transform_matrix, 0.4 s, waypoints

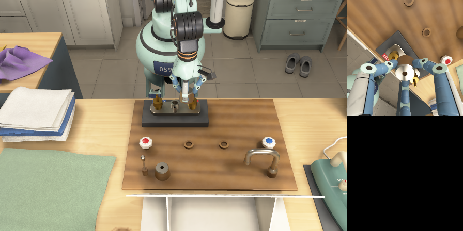R 439 75 1016, -1 -1 -100, 40 -92 0, 38, tips 0 -27 146, 23 13 145, -24 14 145. Base. Camera 1221 68 1738, -68 -3 -73, -2 100 -3
matrix: 0.918 0.396 -0.007 0.439 0.396 -0.918 -0.009 0.075 -0.010 0.005 -1.000 1.016; gripper: 0.038; thumb: 0.000 -0.027 0.146; index: 0.023 0.013 0.145; middle: -0.024 0.014 0.145
base: 0.000 0.000 0.000

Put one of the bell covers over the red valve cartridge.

matrix: 0.928 0.372 -0.017 0.412 0.372 -0.928 -0.004 0.095 -0.017 -0.003 -1.000 1.017; gripper: 0.024; thumb: 0.000 -0.008 0.137; index: 0.000 0.000 0.132; middle: 0.000 0.000 0.133
